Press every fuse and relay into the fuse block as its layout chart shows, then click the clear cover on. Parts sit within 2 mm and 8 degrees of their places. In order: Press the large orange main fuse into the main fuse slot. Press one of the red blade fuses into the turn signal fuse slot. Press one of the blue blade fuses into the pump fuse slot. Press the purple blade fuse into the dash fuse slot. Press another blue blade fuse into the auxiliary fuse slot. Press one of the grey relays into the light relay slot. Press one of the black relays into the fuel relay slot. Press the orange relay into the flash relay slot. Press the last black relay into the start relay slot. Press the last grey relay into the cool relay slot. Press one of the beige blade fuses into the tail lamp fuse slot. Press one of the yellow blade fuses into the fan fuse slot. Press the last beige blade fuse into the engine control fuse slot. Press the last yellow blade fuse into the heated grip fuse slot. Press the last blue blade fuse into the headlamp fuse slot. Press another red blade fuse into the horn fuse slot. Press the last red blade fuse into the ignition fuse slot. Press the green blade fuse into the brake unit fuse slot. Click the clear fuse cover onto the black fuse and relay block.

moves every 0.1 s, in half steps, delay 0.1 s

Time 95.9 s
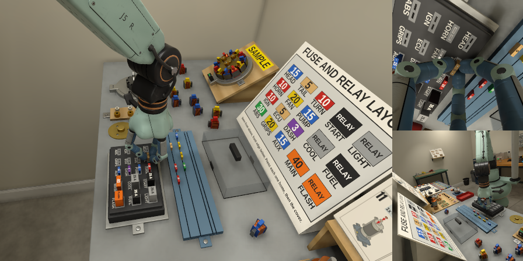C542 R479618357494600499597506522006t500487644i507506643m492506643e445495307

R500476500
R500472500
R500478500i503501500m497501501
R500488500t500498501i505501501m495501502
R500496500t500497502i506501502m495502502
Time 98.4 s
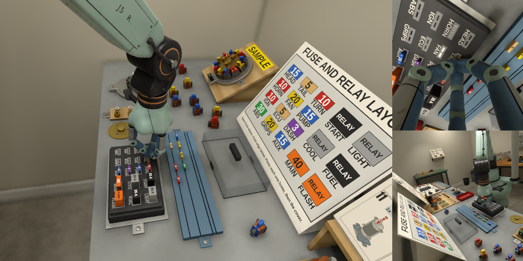C542 R479615357494600500597506522000t500494647i504502645m495502645e444493306

R499500498t500529477i468482468m532482468
R503486501t500507493i489494491m511494491
R532484513t500491500i508504501m493505501
R561494526t500489500i510506501m491506501
R578510534i509506502
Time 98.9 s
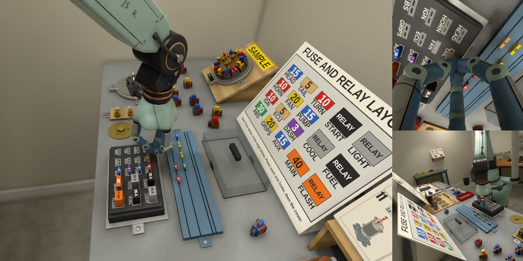C542 R483612359494600499597506522001t500490646i507503645m492503645e445494306

R578518534
R561522526
R541522517
R520514509
hold
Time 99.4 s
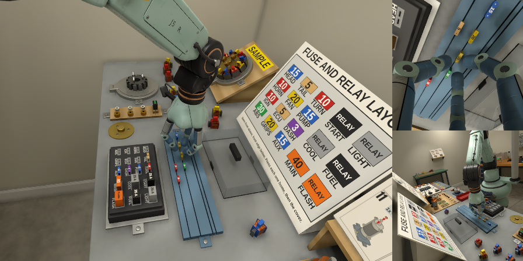C542 R499617366493600499597507522018t500483646i515508647m486508646e454505312

R500500500
hold
R500504500
R500518500
R500532500
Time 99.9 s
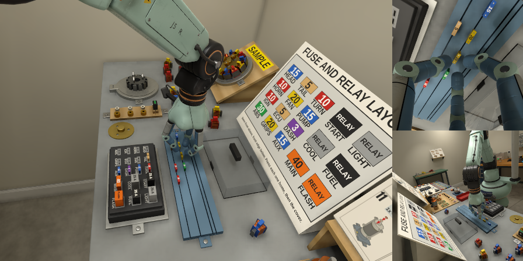C542 R499618366494600499597506522018t500483646i515508647m486508646e455506313

R502532499
R502522499
hold
hold
hold
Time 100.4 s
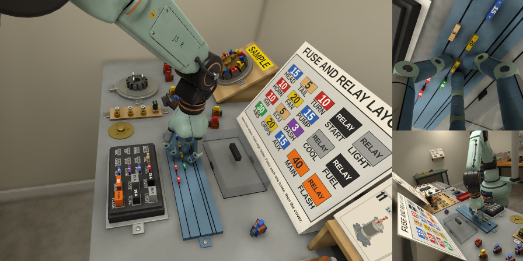C542 R499624366494600499597506522018t500483646i515508647m486508646e457508315

Rt500505500i496498500m504498500
hold
Ri496497500
Rt500505500i495497500m504498500
Rt500500501m504498500
Rt500501499i498499499m501499499
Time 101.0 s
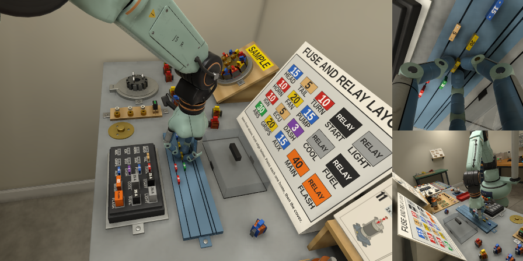C542 R499624366494600499597506522009t500487647i511506647m489507647e457508314

Rt500515490i481489486m518489487
Rt500530479i467480469m532481470
Rt500537470i461476453m538477455
Rt500535471i464477456m536478457
R500492500m536478458
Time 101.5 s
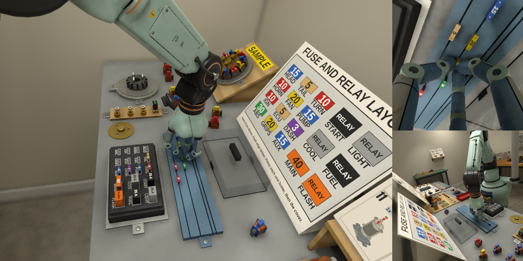C542 R499624366494600499597506522000t500490645i504504644m495504643e457508314

R500474500t500534472i465478457m535478459
R485460495
R463454485
R440456476
R423460470
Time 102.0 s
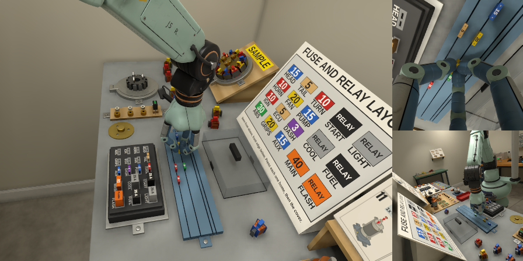C542 R496617364494600499597506522000t500490645i504504643m495504643e453503311

R416472467
R419486468
R437504473
R459522483499500503500
R481526493
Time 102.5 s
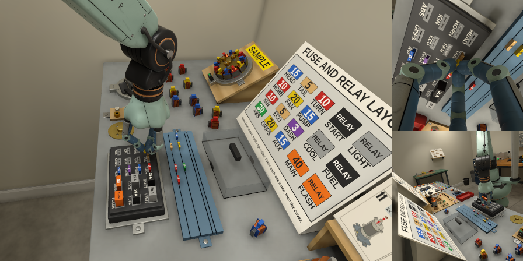C542 R476611356494600499597506522000t500490645i504504643m495504643e441490303

hold
R497504499
hold
R500500500
R501502502
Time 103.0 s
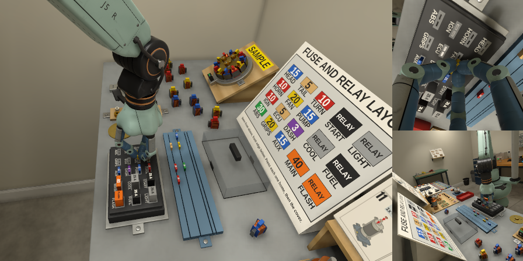C542 R473614355493600499597507522000t500490645i504504643m495504643e441491304

R502506503
R502510503
R501514502
R500518500
R499520498
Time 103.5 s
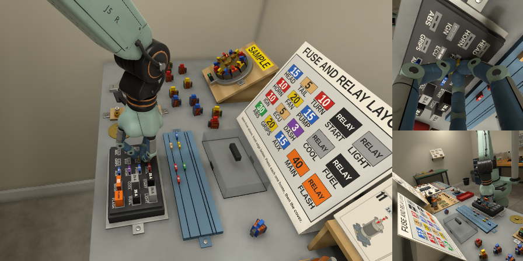C542 R473616356493600499597507522000t500491645i504504643m495504643e442492305

R499522498t500533473
R500526500i465477458
R500526500
Rm535478460
hold
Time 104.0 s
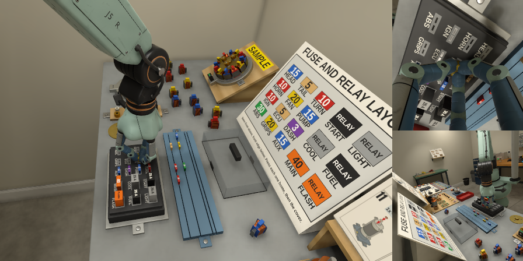C542 R473618356493600500597507522000t500491644i504504643m495504643e443493306

hold
R502514499t500518489i479486482m521487483
R502508499t500501500i499500500m501500500
R500506500t500498500i501501500m499501500
R500506500t500497500i503502500m497502500
R500504500t500498499
hold
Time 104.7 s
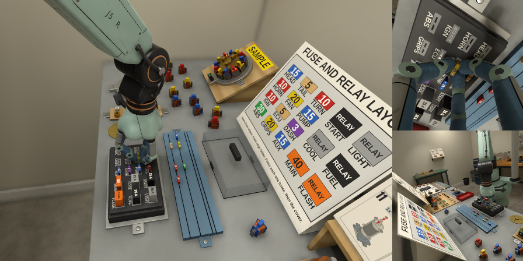C542 R473618356493600499597507522003t500488644i506506643m493506643e443493306

R500502500
R500498500
R500488500
R500478500
R499474498
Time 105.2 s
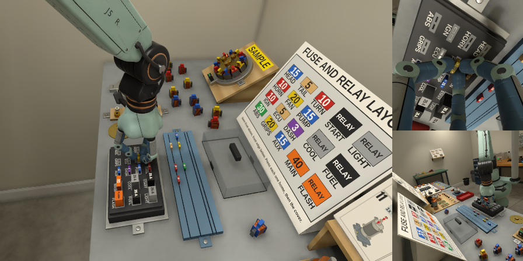C542 R473616356493600499597507522007t500487644i508507644m492507643e442492305

R499476498t500500501i503501501m498501501
R500486500t500498502i505502502m496501502
Rt500497502i506502502m495502503
Rt500497501i505502502m495502502
Rt500497501i504501502m496501502
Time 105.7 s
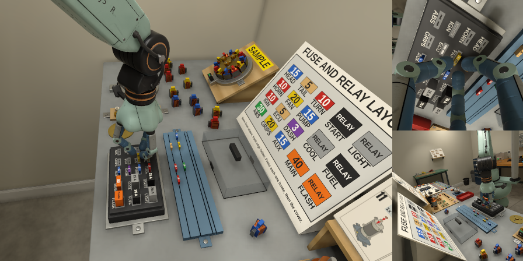C542 R473612356493600499597507522013t500485646i512508645m488508645e441490303

Rt500503501i498498501m502498501
R500502500m503498501
Rt500505500i496497500m504498500
R499504498t500505500i496497500m505497500
Rt500505500i496497500m505497500
